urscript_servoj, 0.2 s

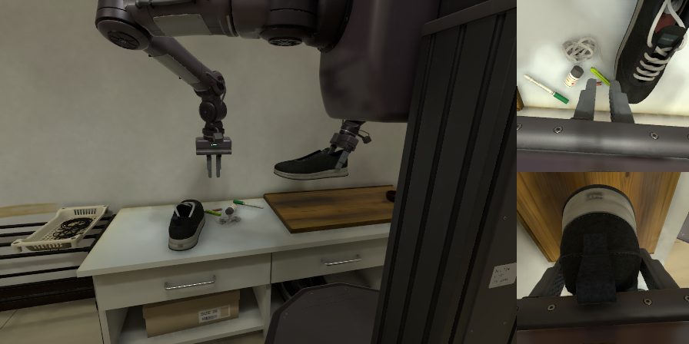R joints 58 47 -66 93 -74 -2 38, 492 -144 601, 1 41 -91, -100 1 -1, 81. L joints 93 67 -112 107 -65 -10 128, 457 321 593, 13 0 -99, 1 100 0, 16. Torso joints 471. Base. Camera -355 377 808, 94 -24 -25, -25 -97 2
servoj([1.0186, 0.8260, -1.1485, 1.6146, -1.3000, -0.0393, 0.6623]) # right
rq_move(67) # right
servoj([1.6172, 1.1607, -1.9557, 1.8647, -1.1283, -0.1671, 2.2350]) # left
rq_move(219) # left
set_torso([0.471])
set_base([0.000, 0.000, 0.0000])

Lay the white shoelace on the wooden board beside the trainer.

servoj([1.0165, 0.8300, -1.1449, 1.6176, -1.2968, -0.0329, 0.6604]) # right
rq_move(89) # right
servoj([1.6170, 1.1623, -1.9558, 1.8655, -1.1272, -0.1670, 2.2338]) # left
set_base([0.001, -0.033, -0.0019])
